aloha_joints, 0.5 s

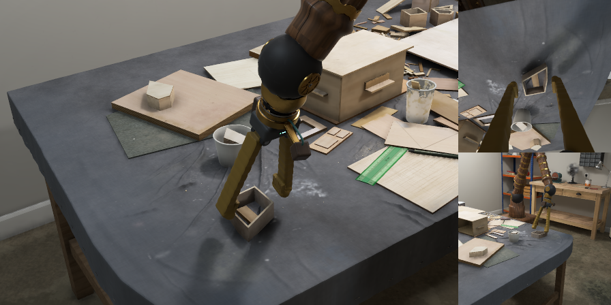R joints 26 26 119 -36 32 96, 649 -423 823, -1 -34 -94, 100 -3 0, 102. Camera 1155 338 1470, -44 -74 -51, -84 54 -5
[0.461, 0.452, 2.074, -0.632, 0.556, 1.668, 0.73]

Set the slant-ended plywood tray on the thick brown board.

[0.476, 0.495, 2.078, -0.682, 0.514, 1.712, 0.67]
